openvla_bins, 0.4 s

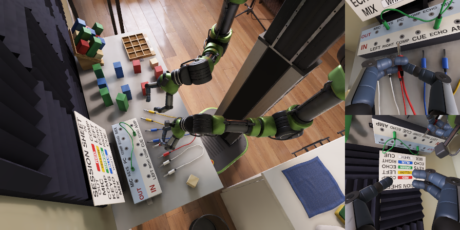R -84 -35 802, -60 74 30, 70 67 -26, 36, tips 0 -27 129, 12 26 131, -12 26 131. L -50 130 917, -67 64 38, -24 -67 70, 0, tips 0 7 126, 12 2 128, -12 -14 131. Base. Camera 1747, 7 -44 -89

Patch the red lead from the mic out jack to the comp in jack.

131 145 151 146 127 116 72 128 128 128 128 128 128 128 128 128 133 128 55 122 100 135 0 128 122 123 128 133 125 128 134 125 128 128 128
